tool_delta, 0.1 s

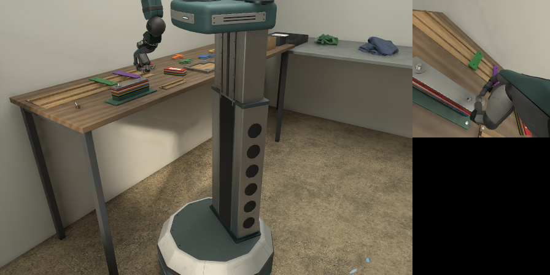R -290 382 1422, 2 100 0, -70 2 71, 9, tips 18 29 107, 18 63 108, 6 45 63. Base. Camera 1325, 0 45 89, 100 1 0

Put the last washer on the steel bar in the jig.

R513501508500500496491t500508496i501492496m500500500 B500500500
